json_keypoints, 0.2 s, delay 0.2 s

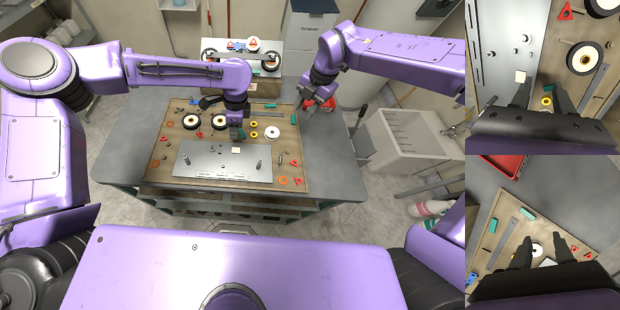R 539 -210 121, 0 0 -100, -71 -70 0, 42. L 472 25 78, -1 1 -100, 100 3 -1, 43. Base. Head 4 61. Camera 116 5 544, 48 3 -88, 7 -100 0
{"right": {"points": [539.7, -209.8, 240.6, 561.5, -187.9, 120.5, 517.1, -231.7, 120.7]}, "left": {"points": [473.3, 23.3, 197.9, 503.6, 25.7, 77.6, 440.9, 23.6, 78.1]}, "base": [0.0, 0.0, 0.000], "head": [0.071, 1.066]}

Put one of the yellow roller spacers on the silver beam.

{"right": {"points": [539.9, -209.4, 241.0, 562.1, -187.6, 121.0, 517.7, -231.4, 121.0]}, "left": {"points": [498.8, -49.9, 174.8, 530.3, -50.5, 54.9, 467.6, -50.4, 54.8]}}
